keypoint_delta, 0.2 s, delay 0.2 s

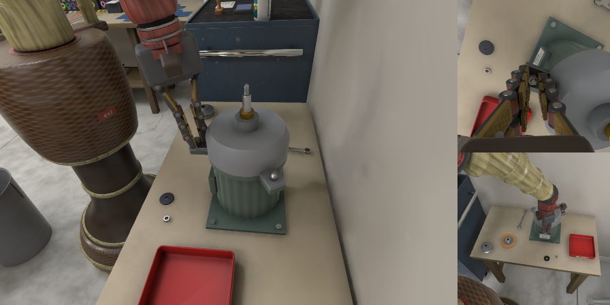R -84 289 391, 13 99 -2, 93 -11 34, 12. Camera 1191, -4 66 75, 100 6 0

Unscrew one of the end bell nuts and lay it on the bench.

R505499499482500485498501519
